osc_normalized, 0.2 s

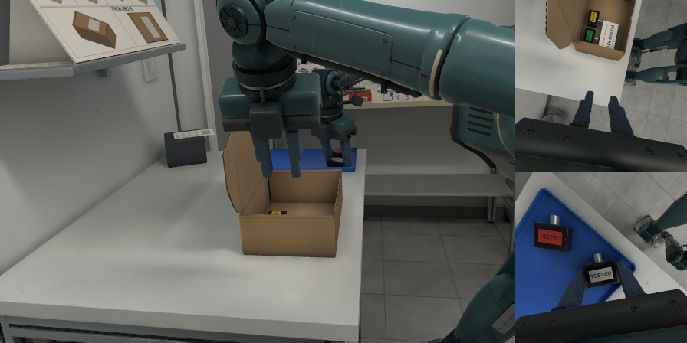R 391 -277 20, -12 -17 -98, -80 60 -1, 50. L 415 328 201, 0 -38 -92, -100 -2 0, 26. Base. Camera 298 901 387, 24 -92 -31, -97 -23 -8

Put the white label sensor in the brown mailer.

[0.000, 0.000, 0.000, 0.000, 0.000, 0.000, 0.29, 0.000, 0.000, 0.000, 0.000, 0.000, 0.000, 0.53, 0.000, 0.000, 0.000]
